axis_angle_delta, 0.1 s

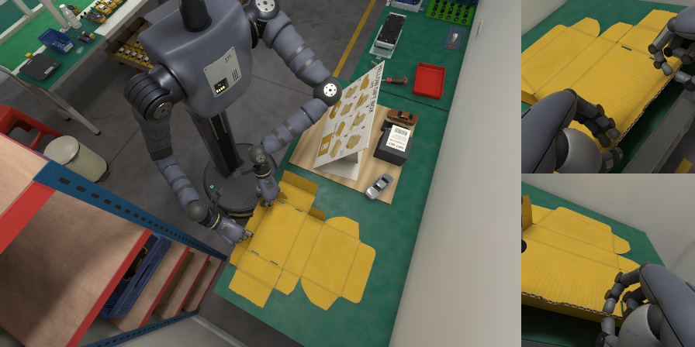R 439 -278 846, 24 29 -92, 96 6 27, 0, tips 17 37 106, 21 52 107, 6 45 62, -10 43 56, -22 42 51. L 396 -149 862, -13 -25 -96, -98 15 10, 7, tips 16 -35 124, 23 -59 125, 6 -56 126, -10 -43 56, -22 -42 51. Base. Camera 648 -331 1815, -32 25 -91, 72 70 -6

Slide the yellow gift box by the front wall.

right position: -1.7 3.2 -0.1; rotation: -0.01 0.10 -0.99 3.0; thumb: 0.3 0.7 -0.3; index: -0.1 -0.7 -0.3; middle: 0.0 0.0 0.0; ring: 0.0 0.0 0.0; little: 0.1 -0.1 0.1
left position: -1.0 3.4 -0.2; rotation: 0.13 0.16 -0.98 3.6; gripper: 0.0; thumb: 0.1 -1.4 -0.5; index: -0.1 0.7 -0.2; middle: 0.0 0.7 -0.4; ring: 0.0 0.0 0.0; little: 0.0 0.0 0.0
base: 0.0 0.0 0.0
